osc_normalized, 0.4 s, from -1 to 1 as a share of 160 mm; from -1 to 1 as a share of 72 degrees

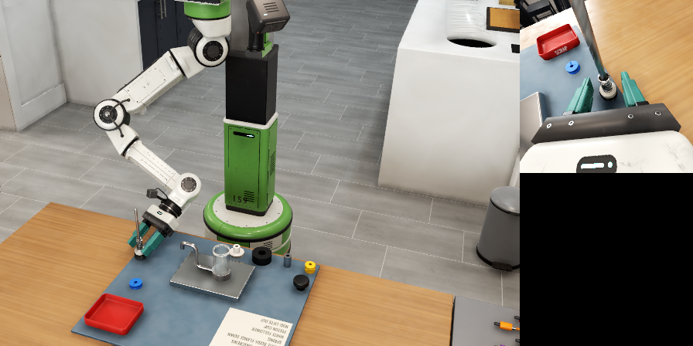R 805 -22 49, 80 -33 -50, -38 -93 0, 51. Base. Camera 1951 704 1078, -82 -27 -51, -32 95 2

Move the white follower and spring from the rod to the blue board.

[0.000, 0.000, -0.003, 0.000, 0.000, 0.000, 0.76, 0.000, 0.000, 0.000]
